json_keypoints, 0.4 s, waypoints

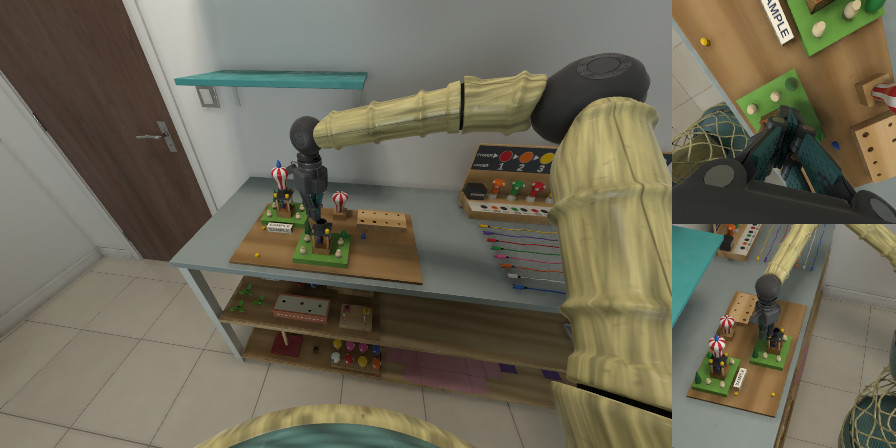R 701 78 149, 0 1 -100, 61 -79 -1, 0. Camera 135 1 556, 78 1 -62, 1 -100 0
{"arm": {"points": [700.8, 77.1, 268.7, 694.7, 85.8, 148.8, 706.9, 70.1, 148.7]}}

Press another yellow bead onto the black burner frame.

{"arm": {"points": [702.0, 76.9, 266.9, 695.8, 85.7, 146.9, 708.1, 69.9, 146.8]}}
